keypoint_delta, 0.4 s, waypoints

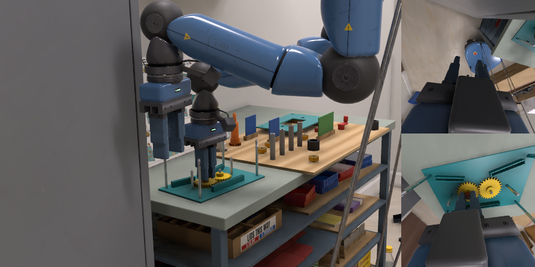R -2 417 1281, 0 100 0, 69 0 73, 13. L -67 277 1004, 0 100 0, 52 0 86, 39. Base. Camera 451, -1 24 97, 100 4 0

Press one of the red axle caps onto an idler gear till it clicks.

R500500500491501489511501510 L500500500 B500500500
